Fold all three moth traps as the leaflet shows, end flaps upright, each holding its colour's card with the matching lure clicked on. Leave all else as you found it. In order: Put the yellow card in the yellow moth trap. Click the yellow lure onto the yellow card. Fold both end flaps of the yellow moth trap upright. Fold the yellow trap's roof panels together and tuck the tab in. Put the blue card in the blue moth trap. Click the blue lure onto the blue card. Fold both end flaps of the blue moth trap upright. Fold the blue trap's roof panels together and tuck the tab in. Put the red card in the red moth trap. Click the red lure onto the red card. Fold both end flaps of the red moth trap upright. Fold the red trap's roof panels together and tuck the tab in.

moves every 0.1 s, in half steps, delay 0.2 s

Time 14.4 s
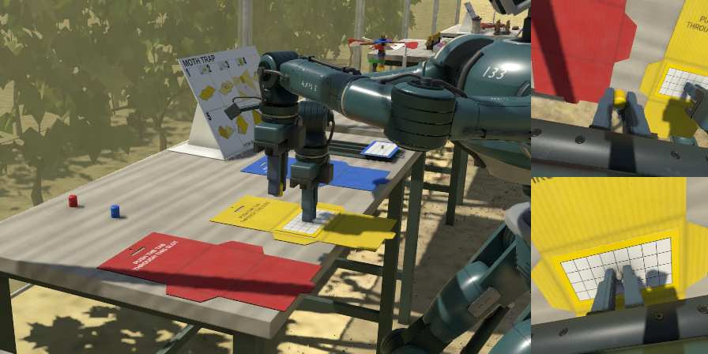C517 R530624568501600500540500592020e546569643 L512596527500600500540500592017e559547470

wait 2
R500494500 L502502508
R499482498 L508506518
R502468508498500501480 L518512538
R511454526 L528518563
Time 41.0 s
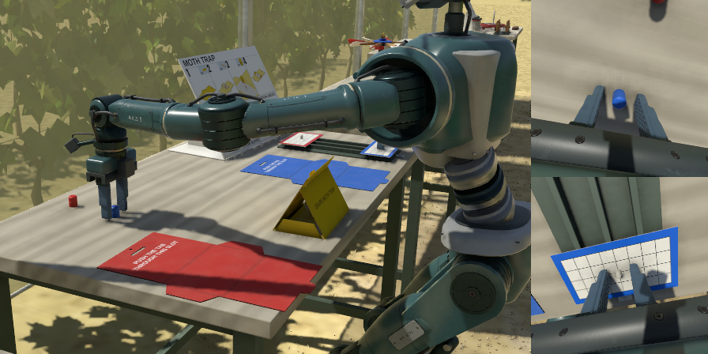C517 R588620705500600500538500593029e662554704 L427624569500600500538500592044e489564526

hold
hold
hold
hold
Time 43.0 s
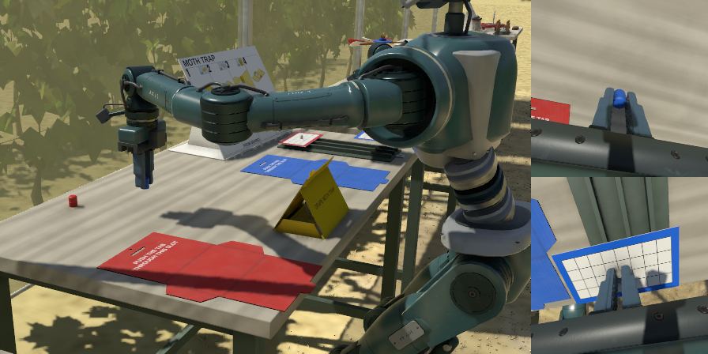C517 R579606698500600501538499593008e654555708 L448609578499600500538500592017e490559517

R440486445 L600484547
R440486445e416496520 L603484548
R441486447e418492514 L601484549
R441486447e414496507 L601482549
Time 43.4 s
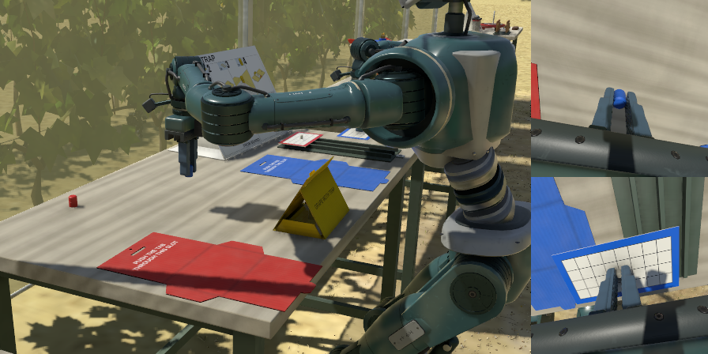C517 R566603686500600501538499593008e636555713 L470606588499600500538500592017e490559517

R440486445e411498504 L600482547
R440486445e410496498 L600482547
R441486447e412492492 L603482548
R442486449 L601482549
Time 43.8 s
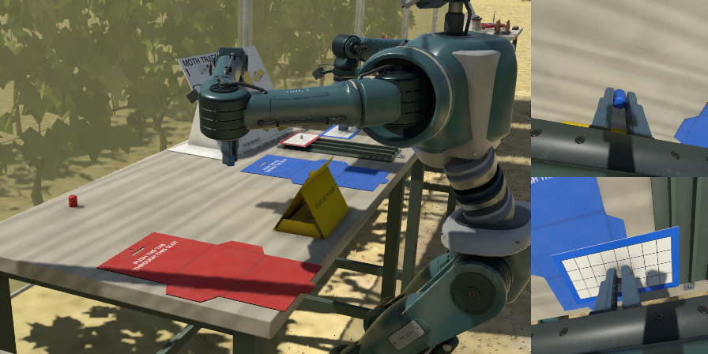C517 R553600674500600500538500593008e617554714 L492602599499600500538500592017e488558525

R444486449 L600484547
R449488453500500500500 L598484547
R455488459 L591482544e500484579
R465492469e454488481 L573486533499500498500
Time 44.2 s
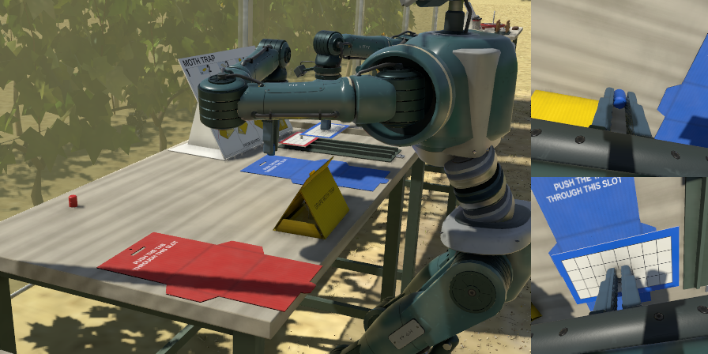C517 R541597663500600500538500593008e599553711 L513598609499600500538500592017e487556540

R475494478e472486489 L547492521
R486496488e484494493 L522496510
hold
hold
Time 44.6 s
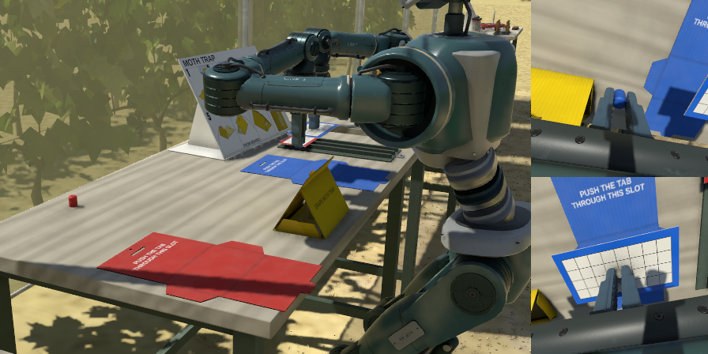C517 R536596658500600500538500593008e592551708 L525596614500600500538500592017e488554550

hold
R504512500
R508528498
R512554497
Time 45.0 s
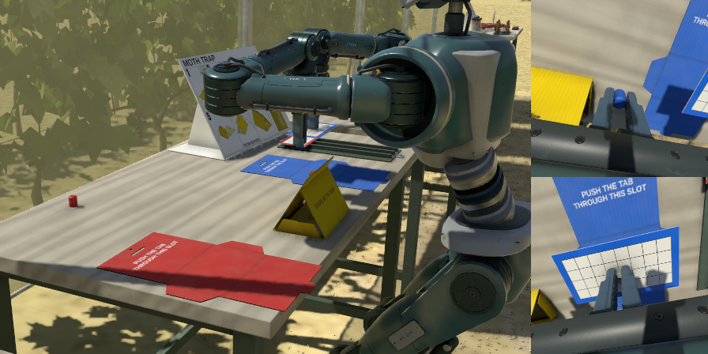C517 R536597658500600500538500593008e592552708 L525596614500600500538500592017e488554550

R517574497
R521584497
R519582496
R514564496500498500500
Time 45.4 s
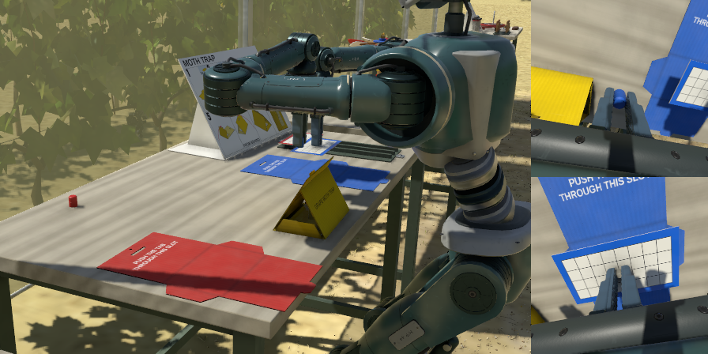C517 R539611657500600500538500593008e595559709 L524596614500600500538500592017e488554550

R510544497
R504528500
R503520501
R500512500
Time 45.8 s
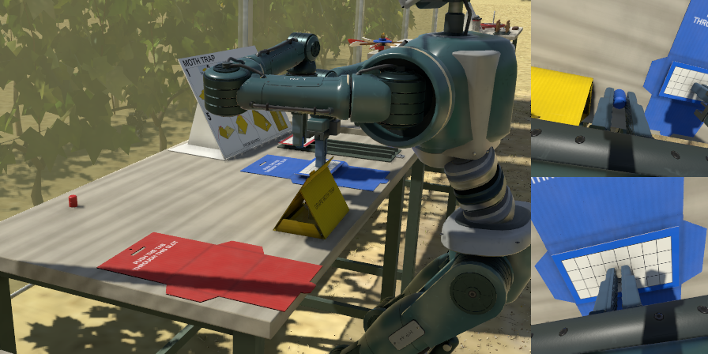C517 R541622657500600500537500593008e596564709 L524596614500600500538500592017e488554550

hold
R500502500
hold
R500500500
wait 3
R500500500500500500512
hold
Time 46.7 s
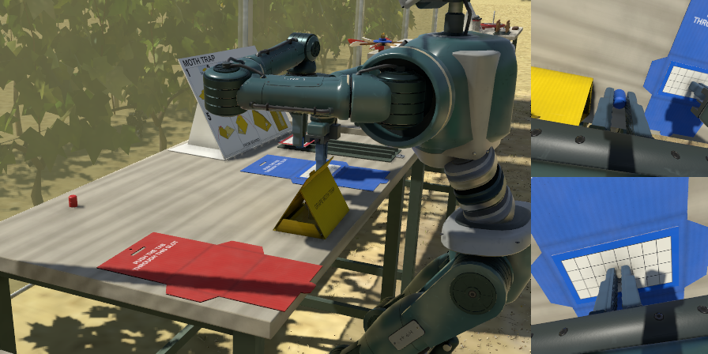C517 R541623657500600500537500593008e596564709 L524596614500600500538500592017e488554550

hold
hold
hold
hold
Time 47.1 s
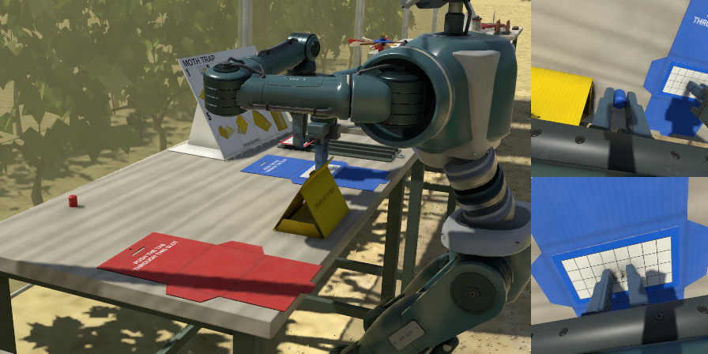C517 R541623657500600500537500593020e596564709 L524596614500600500538500592017e488554550

L501500502
R500490500 L504502511
R500478500500500500480 L510506524
R504464514 L519514547
R512456532 L528522571
R522464557 L535526586
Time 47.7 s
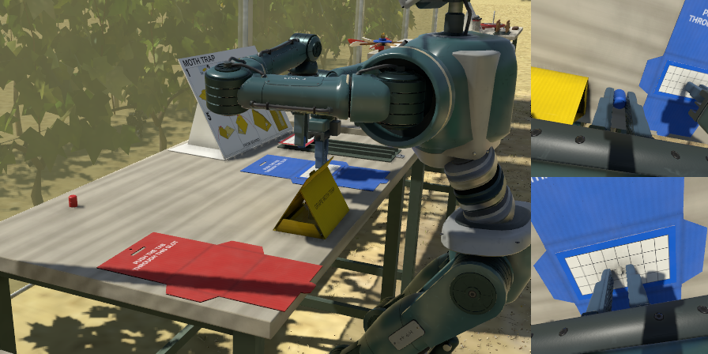C517 R542619658500600500537500593010e597562709 L527598619500600500538500592017e489554556

R532482577 L535526591502498499500
R535494586 L536526592
R535496586 L536526592
R534496585500502500500 L535536586
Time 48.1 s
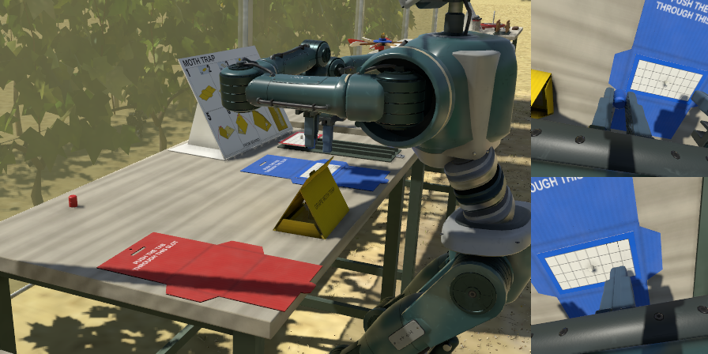C517 R548614673500600500537500593000e612559713 L534603638500600500538500593017e496557575

R533496578 L531546575
R524496560 L521542555
R516498539 L512532535
R507500519 L505518516
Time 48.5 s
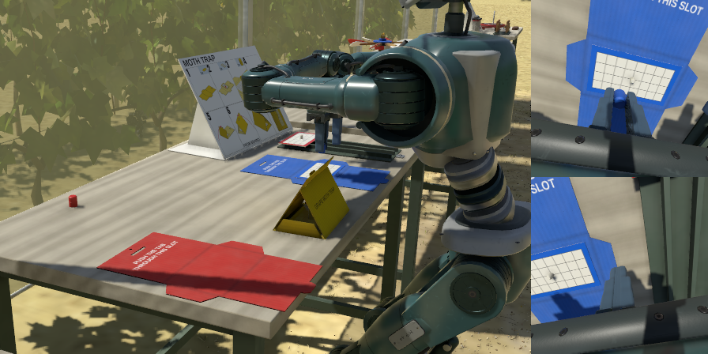C517 R554613689500600500538500593000e626558714 L541612654500600500538500593017e506561589

R501500506
L500500500
hold
hold
L498510501e501498502
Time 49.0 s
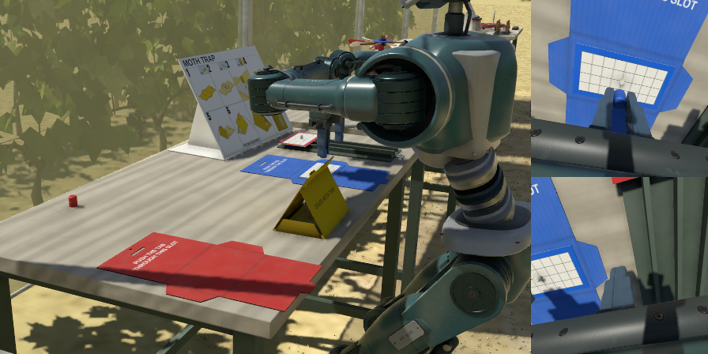C517 R555613691500600500538500593000e627558714 L541614656500600500538500593017e507562590

L496522505e501500502
L494530506e503512501
L495530503
L497526502
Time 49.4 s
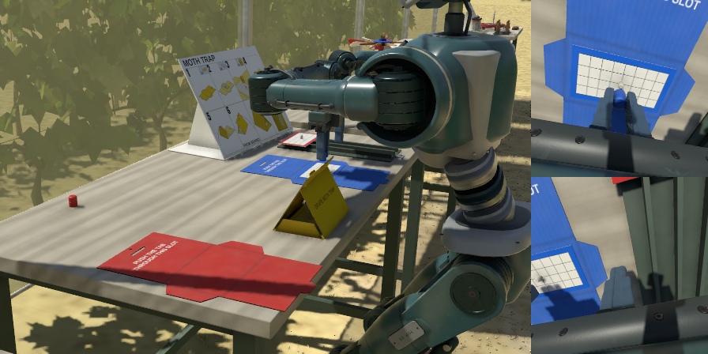C517 R555613691500600500538500593000e627558714 L541618657500600500538500593017e508563590

L498522501
L500518500
L500518500
L500516500
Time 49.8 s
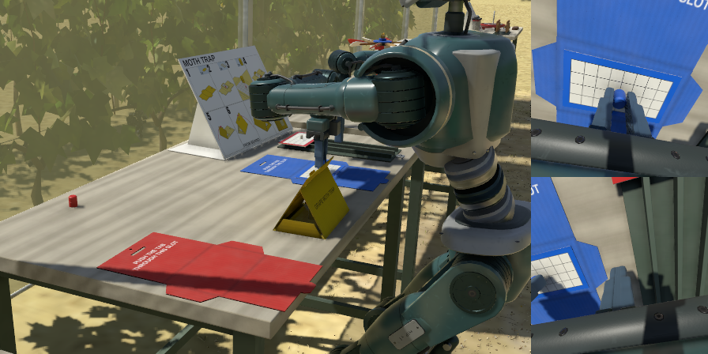C517 R555613691500600500538500593000e627558714 L540623657500600500538500593017e508566590

L500516500
L500518500
hold
hold
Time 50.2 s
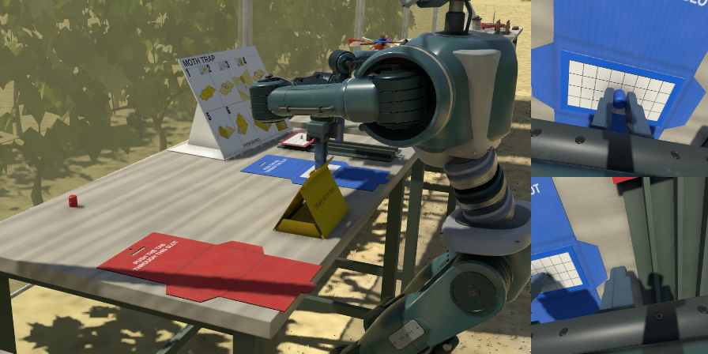C517 R555613691500600500538500593000e627558714 L540624657500600500538500593018e508566590

hold
R500506500 L500508500
R499510498 L500502500500500500514
R498512497 L500500500
R498512497
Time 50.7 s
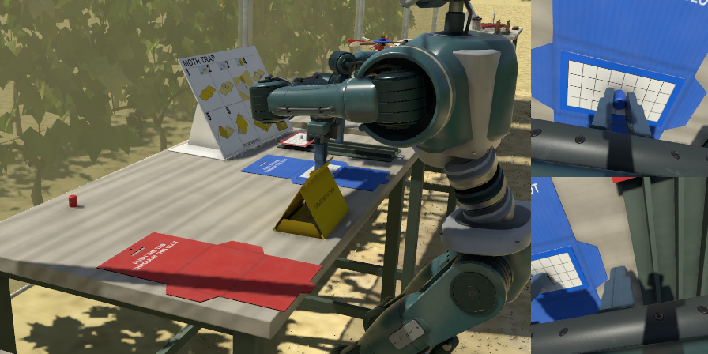C517 R555614691500600500538500593000e627558714 L540624657500600500538500593018e508566590

R498512497
R498514497 L500496500
R499516494 L500482500
R499520494 L498466497500500500469
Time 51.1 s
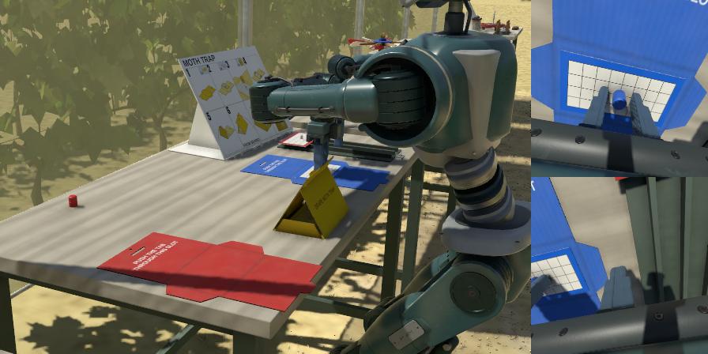C517 R555617690500600500538500593000e626559714 L540624657500600500538500593031e508566590

R499520494 L487460470
R499520494500502500500 L476462440e458476453
R498520492e496502500 L464478416
R499520494 L460498401
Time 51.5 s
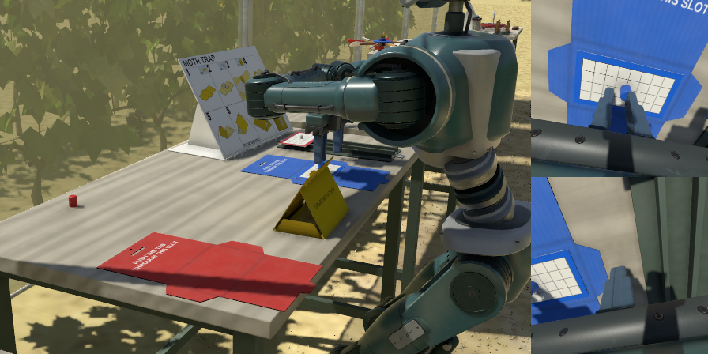C517 R554621689500600500538500592000e626561714 L538616651500600501538499593009e503562585

R498514497 L457510396
R499510498 L461518402497502499500
R500508500 L475538434
R500508500 L489556469
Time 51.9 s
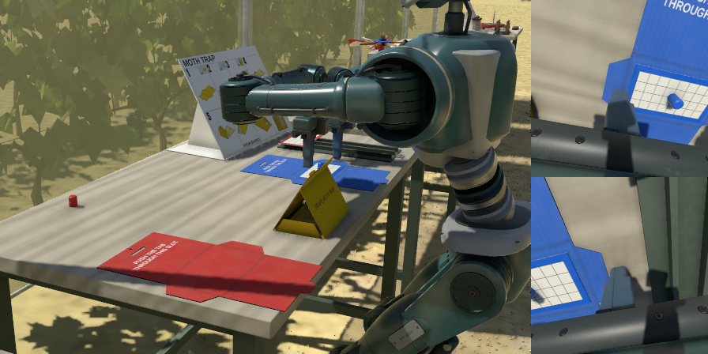C517 R554624688500600500538500592000e625561714 L529617630500600501538499592000e492563565

R501508502 L497550490
R500508500 L498532497
L498516501
hold
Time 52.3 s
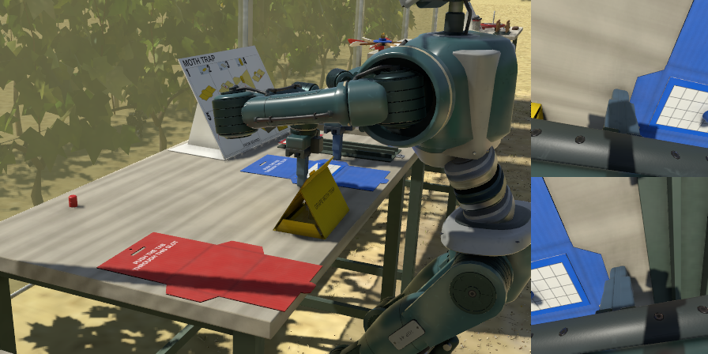C517 R554625688500600500538500592000e625561714 L527626626500600500539500592000e492568560

L500508500500500500500
hold
hold
R497506495 L506506506
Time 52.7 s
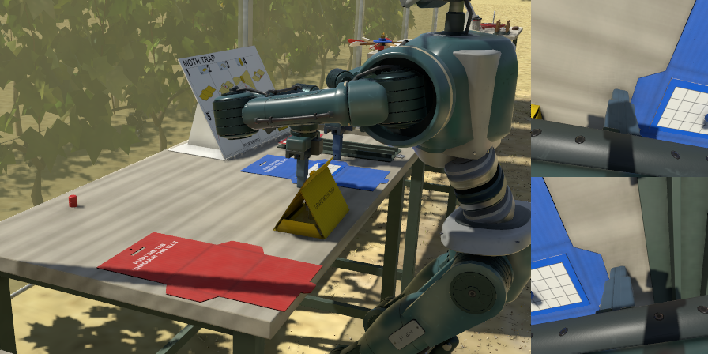C517 R554625688500600500539500592000e625561714 L527626626500600500539500592000e492568560

R495502487 L509504511
R493502484 L510502513
R495502487 L509502511
R497496490 L507496508
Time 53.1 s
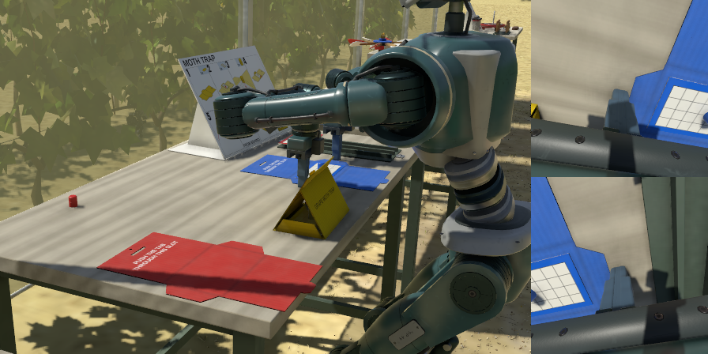C517 R553625686500600500539500592000e623562714 L528626627500600499539501592000e492568562

R498488492 L505488509
R497482490 L503482510
R496482489 L505482509
R497492495 L502490503
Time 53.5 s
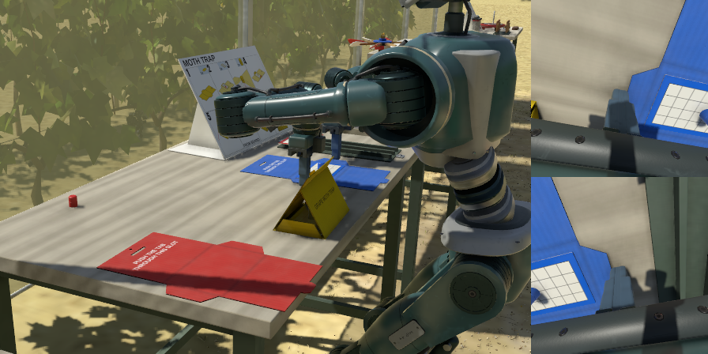C517 R553623686501600501539499592000e622561714 L529624627499600499539501592000e492567563

R501504502 L499502498
R504516507 L497514495
R503520510 L496520493
R501512502 L500514500
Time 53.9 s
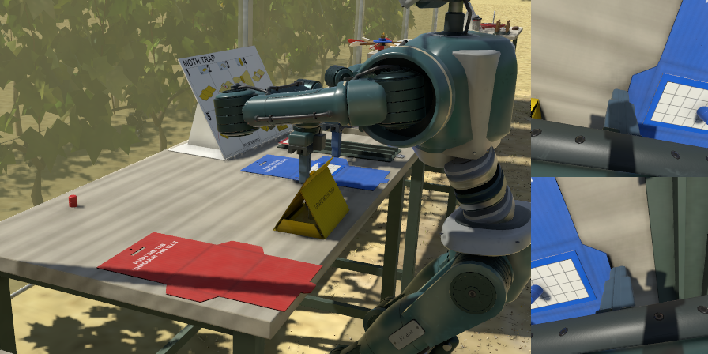C517 R553623686500600500538500592000e623561714 L528625627500600500539500592000e492568562

R496502493 L504502507
R495492491 L506492510
R496482493 L503484510
R496480489 L503480510
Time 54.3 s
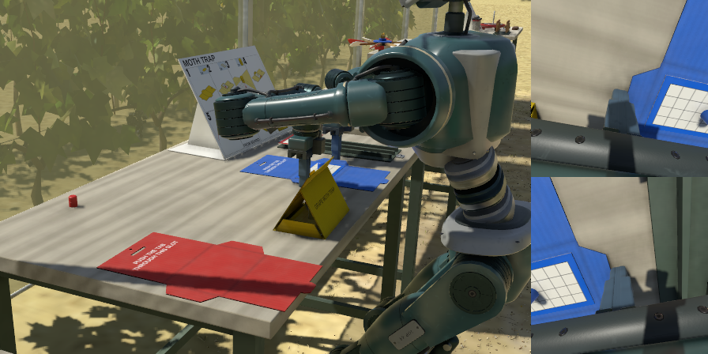C517 R553624686500600500539500592000e623562714 L529626627500600499539501592000e492568562

R495482487 L504482511e500486507
R495486487 L505484513e501488509
R495488487 L505486513e503490512
R494490485 L506490515
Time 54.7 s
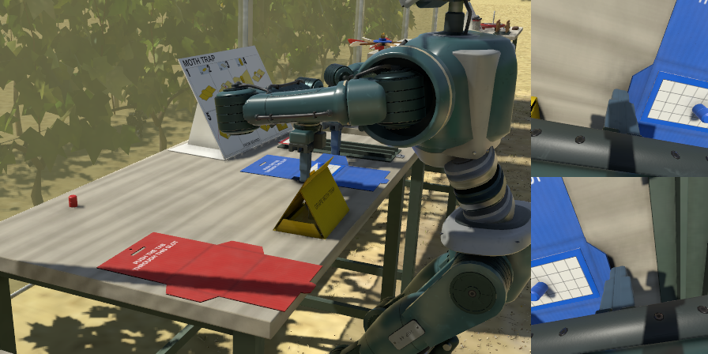C517 R552620684500600501539499592000e621561714 L529622629500600500538500592000e493566564

R493494484 L507492516
R492498482 L510498520
R490504480 L509504523
R490506480 L508506521
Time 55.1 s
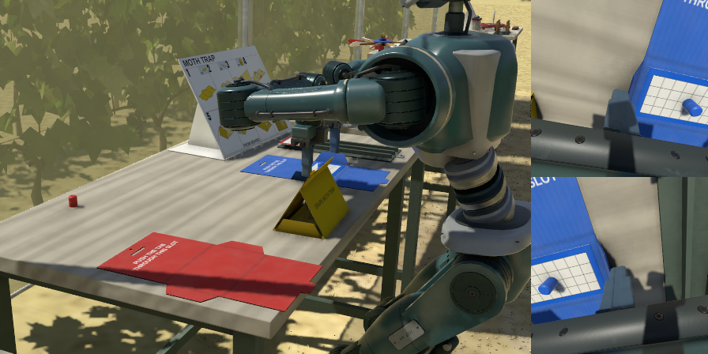C517 R551619681500600500538500592000e619561714 L531620632500600500539500592000e494565567

R494506482 L507506516
R495508484 L506508515
R496512486 L505512513
R496520489 L504520511
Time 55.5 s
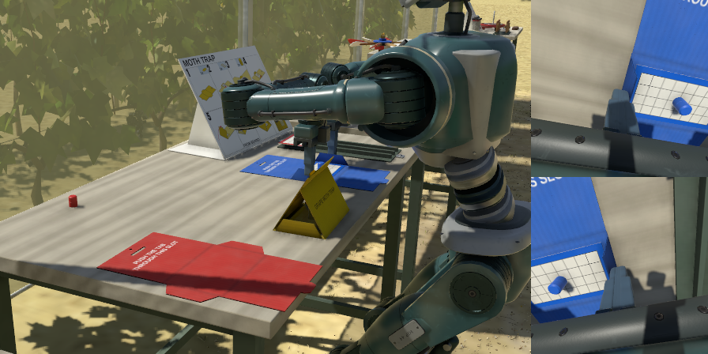C517 R549620677500600500539500592000e616562714 L532621636500600500539500592000e495566571

R498524492 L504524507
R498518497 L502516503
L499508503
R496508509 L497508511
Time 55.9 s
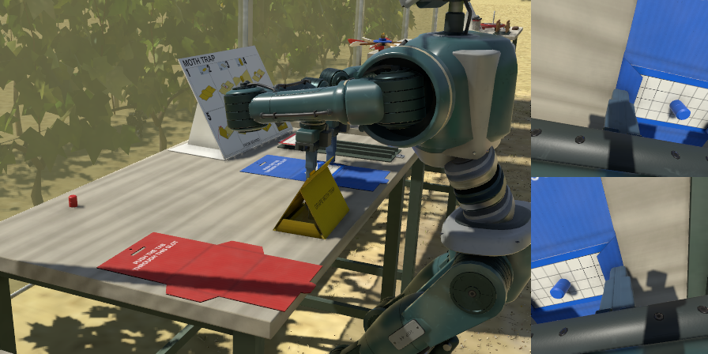C517 R549623675500600500539500592000e614563713 L533624638500600500539500592000e496567573

R492508518 L492508521
R489508525 L489506528
R489510525 L489510525
R494508517 L493508516
